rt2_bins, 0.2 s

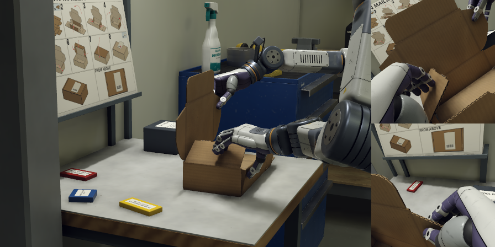R 525 -120 168, -4 75 -66, 99 10 5, 0, tips 16 41 124, 21 53 126, 4 53 124, -13 51 121, -28 49 110. L 388 94 84, 51 -29 -81, -80 16 -57, 74, tips 15 -1 124, 21 -91 126, 4 -89 125, -13 -90 122, -28 -91 109. Base. Camera -64 1410 477, 40 -89 -22, -91 -41 1

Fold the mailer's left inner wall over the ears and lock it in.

0 128 128 128 128 128 128 255 127 128 128 128 128 128 128 128 128 128 128 128 128 128 128 130 128 128 128 128 126 69 128 124 129 128 127 128 128 126 128 128 129 128 128 129 128 128 128 128
